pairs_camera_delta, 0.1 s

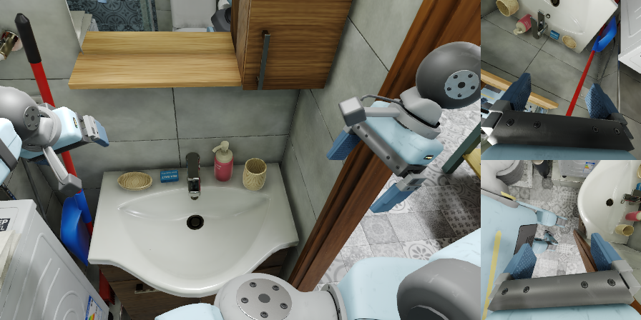R 177 25 478, -43 72 55, -41 -70 59, 94. L -308 -27 601, 2 19 98, -94 35 -4, 94. Camera 1780, 7 -66 -75

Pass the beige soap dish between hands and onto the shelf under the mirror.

R: position x=-12 y=+15 z=+12 rotation rx=-4.4 ry=+4.0 rz=+6.8 | L: position x=-6 y=+25 z=+39 rotation rx=+2.8 ry=+3.2 rz=-6.5
